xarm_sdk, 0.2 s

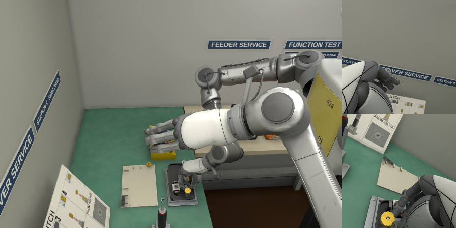R 515 -42 872, 4 -1 -100, 97 -22 4, 0, tips 17 42 132, 26 62 134, 6 50 127, -11 47 59. L 585 265 1395, 34 -66 -67, -90 -43 -3, 104, tips 9 10 133, 25 -112 135, 7 -113 135, -11 -113 131. Camera 600 762 1776, 0 -83 -56, -100 -2 4
right.set_servo_cartesian([515.4, -41.6, 872.0, 177.9, 0.1, 77.2])
right.set_gripper_position(0)
right.move_thumb(17.4, 42.0, 131.6)
right.move_index(25.6, 62.0, 134.1)
right.move_middle(5.7, 49.9, 127.3)
right.move_ring(-10.7, 46.9, 59.3)
left.set_servo_cartesian([585.0, 264.6, 1394.7, -177.3, -47.9, -66.2])
left.set_gripper_position(850)
left.move_thumb(8.8, 9.9, 133.1)
left.move_index(24.9, -112.5, 134.8)
left.move_middle(6.5, -112.5, 135.3)
left.move_ring(-11.4, -113.1, 131.3)

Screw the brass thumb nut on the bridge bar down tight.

right.set_servo_cartesian([517.2, -38.6, 869.1, 178.0, 0.1, 77.0])
right.set_gripper_position(2)
right.move_thumb(16.4, 45.9, 129.6)
right.move_index(24.6, 62.0, 133.1)
right.move_middle(6.7, 63.9, 133.3)
right.move_ring(-10.7, 44.9, 64.3)
left.set_servo_cartesian([586.2, 265.4, 1394.2, -177.3, -47.9, -66.2])
